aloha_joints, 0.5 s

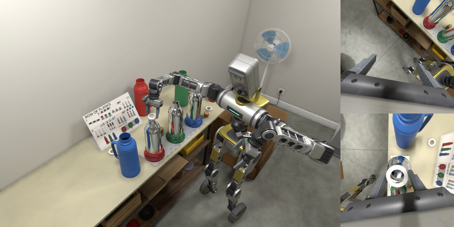R joints 99 68 -77 95 -85 96 3, 470 -356 1165, 23 11 -97, 43 -90 -1, 58. L joints 138 64 -103 105 -59 89 -5, 405 245 1279, 27 -32 -91, -77 -64 0, 110. Torso joints 484. Base. Camera 1065 584 2106, -47 -60 -64, -78 62 0
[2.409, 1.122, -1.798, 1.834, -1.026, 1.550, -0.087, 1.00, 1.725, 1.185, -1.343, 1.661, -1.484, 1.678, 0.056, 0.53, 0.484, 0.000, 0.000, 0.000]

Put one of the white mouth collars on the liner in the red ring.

[2.409, 1.122, -1.799, 1.834, -1.026, 1.550, -0.088, 1.00, 1.711, 1.184, -1.347, 1.658, -1.491, 1.660, 0.051, 0.44, 0.484, 0.000, 0.000, 0.000]
